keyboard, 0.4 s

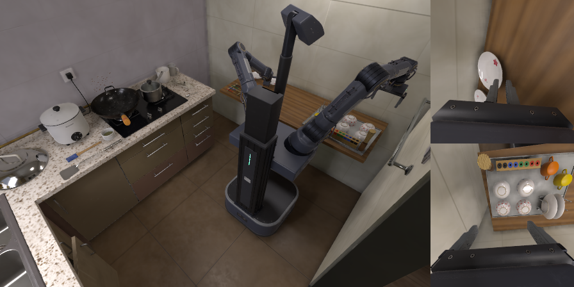R 906 765 1039, 12 98 13, -71 -1 70, 110. L 408 997 1644, 31 73 61, -34 68 -65, 15. Base. Camera 1782, -2 72 70, 100 3 0

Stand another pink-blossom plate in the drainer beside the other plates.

L> d10 f21 w18
